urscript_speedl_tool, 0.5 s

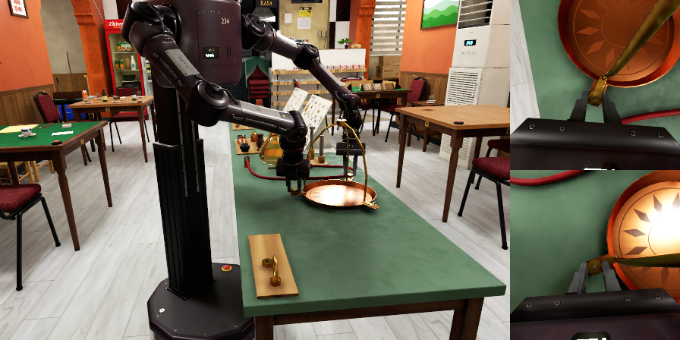R 128 451 1173, 8 93 37, 97 0 -23, 25. L 365 451 1326, -8 92 -38, -98 0 20, 24. Base. Camera 492, -1 31 95, 100 3 0

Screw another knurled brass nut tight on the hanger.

speedl(in_tool([0.002, -0.003, 0.002, -0.39, 0.00, 0.97]), a=5) # right
rq_move(255) # right
speedl(in_tool([0.002, -0.001, 0.000, -0.27, 0.00, 0.67]), a=5) # left
rq_move(255) # left
set_base([0.000, 0.000, 0.000])
